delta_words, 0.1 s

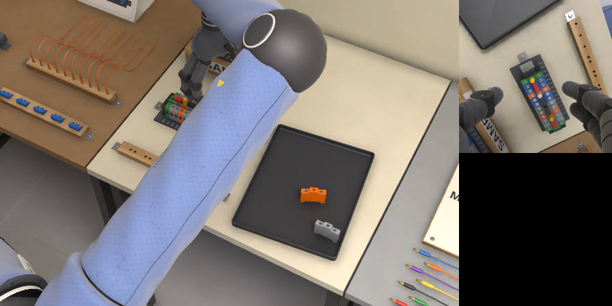R -52 1199 1078, -1 99 -10, -85 -6 -52, 86, tips 0 -56 178, 15 46 180, -15 60 178. Base. Camera 2181, -2 80 60, 100 2 0

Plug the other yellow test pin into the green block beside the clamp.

R up 29 near 18 tipaway 0 open 8t500495499i500506499m500500500 B500500500
